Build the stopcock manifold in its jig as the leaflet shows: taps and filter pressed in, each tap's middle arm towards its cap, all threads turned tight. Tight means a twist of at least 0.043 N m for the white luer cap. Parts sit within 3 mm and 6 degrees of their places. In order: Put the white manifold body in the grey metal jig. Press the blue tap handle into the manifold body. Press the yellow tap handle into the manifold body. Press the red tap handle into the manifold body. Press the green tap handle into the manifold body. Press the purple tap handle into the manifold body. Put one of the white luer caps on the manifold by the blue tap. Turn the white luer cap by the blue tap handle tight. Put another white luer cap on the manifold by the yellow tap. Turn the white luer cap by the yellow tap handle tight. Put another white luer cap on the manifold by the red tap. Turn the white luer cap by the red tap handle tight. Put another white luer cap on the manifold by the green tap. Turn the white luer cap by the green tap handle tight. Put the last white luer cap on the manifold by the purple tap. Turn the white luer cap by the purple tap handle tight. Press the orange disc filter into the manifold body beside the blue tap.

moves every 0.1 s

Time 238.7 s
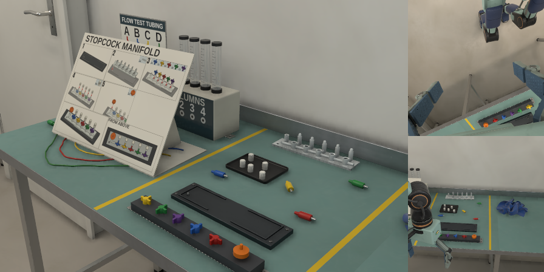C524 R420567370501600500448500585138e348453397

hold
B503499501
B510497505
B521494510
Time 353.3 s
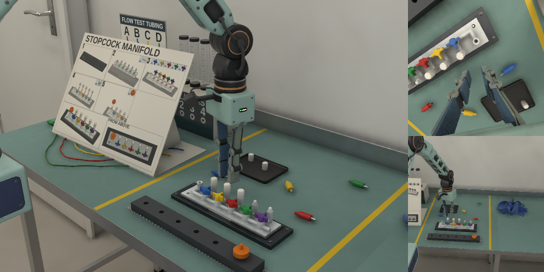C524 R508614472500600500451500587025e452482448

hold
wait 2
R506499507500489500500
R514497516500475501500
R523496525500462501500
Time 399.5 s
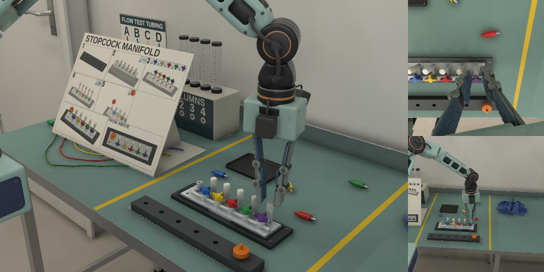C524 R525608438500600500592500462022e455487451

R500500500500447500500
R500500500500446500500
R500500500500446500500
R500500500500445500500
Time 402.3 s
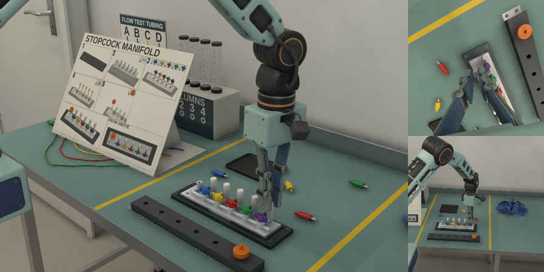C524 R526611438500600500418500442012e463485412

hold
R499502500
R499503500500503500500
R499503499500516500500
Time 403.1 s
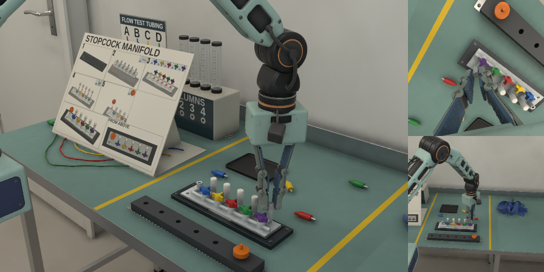C524 R526611438500600501400500496012e462484417

R499504499499555500500
R499504499499555501500
R498504499499554500500
R498504499499554500500
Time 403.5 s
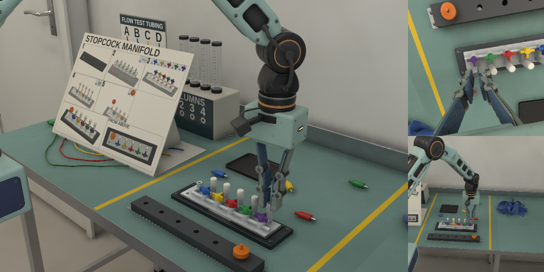C524 R526611438500600501428500569012e461483425

R498504499499554500500
R498504499499553501500
R498504499499554501500
R498504499499555501500
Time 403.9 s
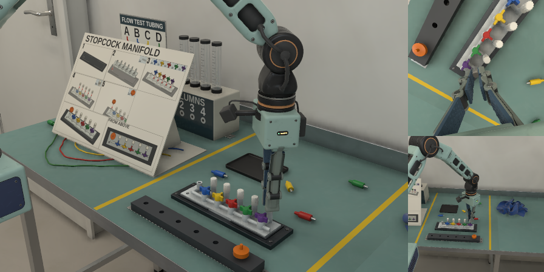C524 R526611438501600501499499600012e460483433

R498504499499553501500
R498504500499554501500
R498504500499553500500
R498504500499553500500
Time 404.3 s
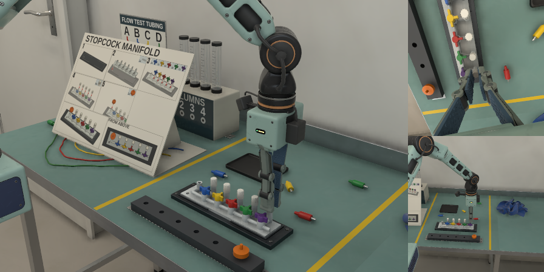C524 R526611438501600501569499572012e458485440

R498504500499555501500
R498503500499555501500
R499503500499554501500
R499503499500554501500
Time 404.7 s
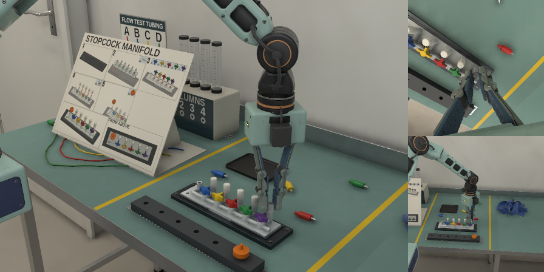C524 R526612438501600500600500502012e457488449

R499503499500555500500
R498503499499555500500
R499503500499553500500
R499503500500549500500
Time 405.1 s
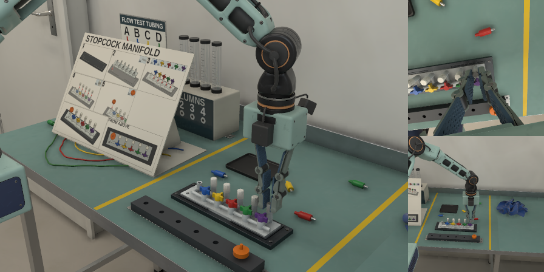C524 R525612438500600500573500431012e456491456

R499503501500540500500
R500503501499525500500
hold
hold
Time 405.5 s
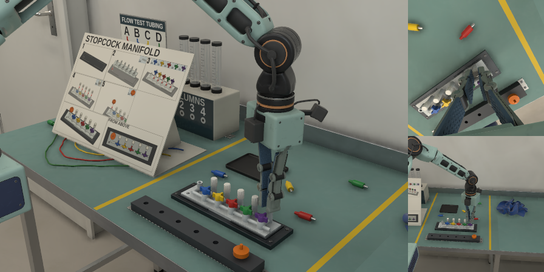C524 R525612438500600499542499409012e455493459

hold
R500502500
R499502500
hold
R499502500500501500510
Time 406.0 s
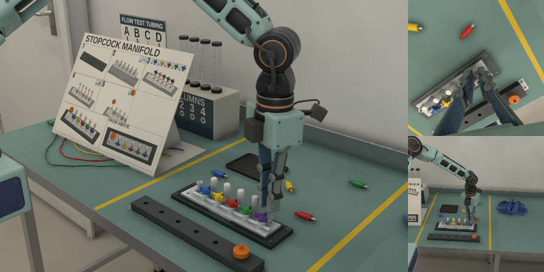C524 R525612438501600500542499409012e455493459

hold
hold
hold
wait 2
R500489499500498500500
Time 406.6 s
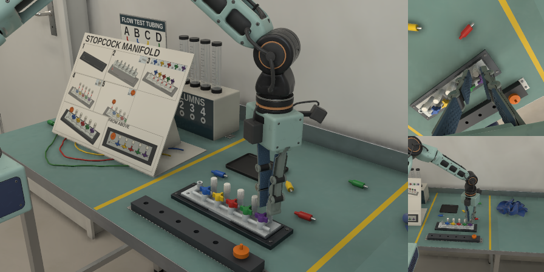C524 R525612438500600500541500409022e455493459

R499480498500493500503
R496484493500476501503
R493495488500458501503
R493501485501449500500
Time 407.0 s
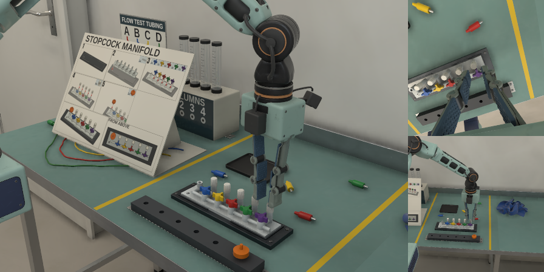C524 R523607435500600499570500429026e453487455

R492501486501447500500
R492501485500445500500
R492501485500445501505
R492501485500446501500
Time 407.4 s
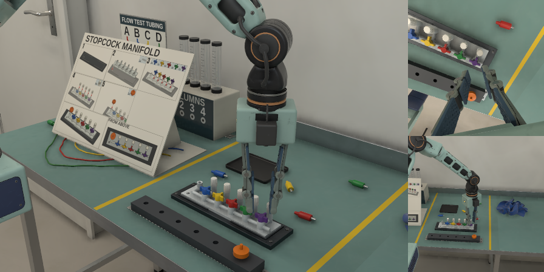C524 R520607428500600500600500502031e454482444

R492502485500447500500
R491502485501446500500
R491502485501445501504
R492501485500445500500
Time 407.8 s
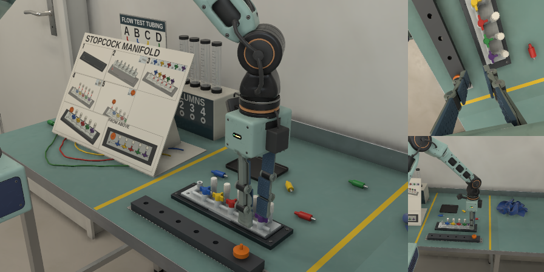C524 R516608422500600500568500573035e454477432

R492501486500446500500
R492501486500447500500
R492502484500446501503
R492502485500447501500
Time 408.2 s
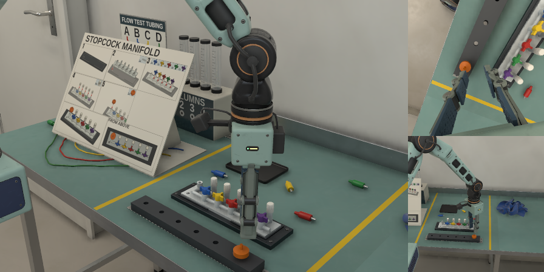C524 R513608415500600500495500600038e453475422

R492502487500451501500
R494501490501462500500
R497500493501474500500
R498500496500486500500
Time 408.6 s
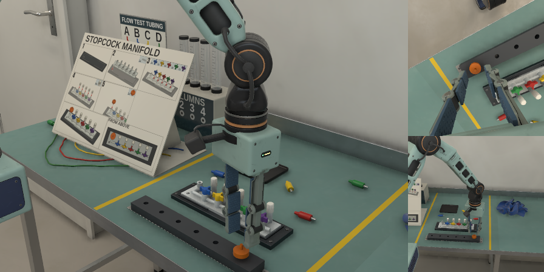C524 R510609411500600500441500581038e452474414

hold
hold
hold
R501509500
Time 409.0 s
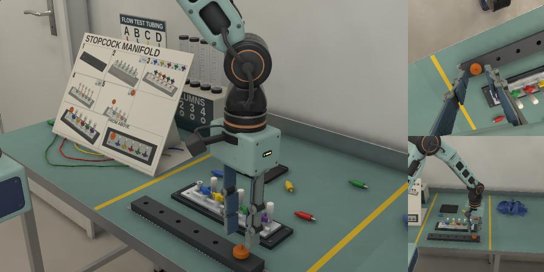C524 R510609410500600500438500578038e451473414

R501517500
R501520500
R500517500
R500510500
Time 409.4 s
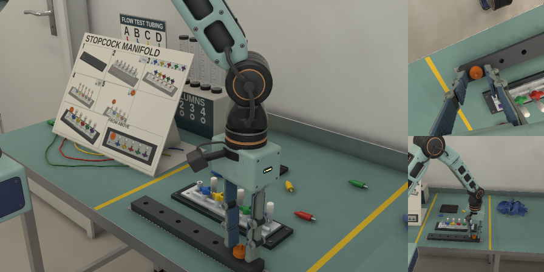C524 R510616410500600500438500578038e456477413

hold
hold
R500499500500500500462
R500500500
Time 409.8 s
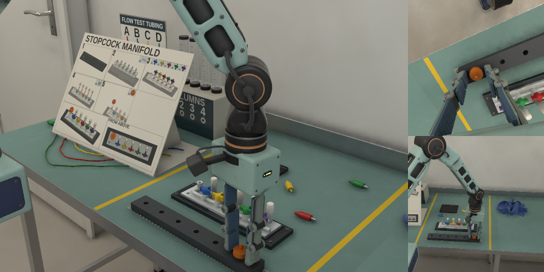C524 R511617410500600500438500578037e456478413

hold
hold
hold
hold
